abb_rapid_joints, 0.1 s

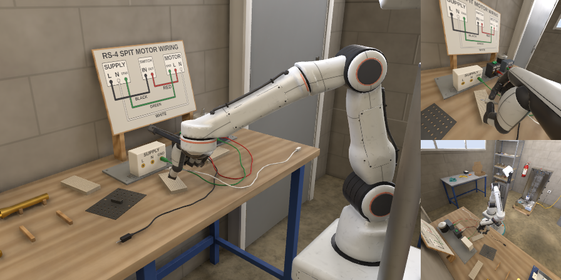R joints -50 8 109 -83 84 116, 561 275 917, 46 6 -89, 49 -85 20, 0, tips 24 51 154, 27 78 157, 9 64 89, -14 61 79, -31 59 72. Torso joints 327. Base. Camera -216 930 1407, 64 -68 -36, -73 -68 -1
MoveAbsJ [-50.2,7.5,109.1,-83.0,84.2,116.5], vmax, fine, tool0;
g_MoveTo 0.0;
Set_thumb [24.2,50.9,154.1];
Set_index [26.9,78.4,156.9];
Set_middle [9.4,64.4,88.6];
Set_ring [-14.2,61.2,79.2];
Set_little [-31.3,59.4,71.8];
Set_torso [326.7];
Set_base [0.0,0.0,0.0];

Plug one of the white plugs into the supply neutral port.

MoveAbsJ [-49.6,14.8,100.9,-86.1,95.8,115.2], vmax, fine, tool0;
Set_thumb [25.5,61.0,149.9];
Set_index [28.4,67.8,151.4];
Set_middle [9.5,64.5,88.7];
Set_ring [-14.4,61.6,78.9];
Set_little [-30.7,59.4,71.8];
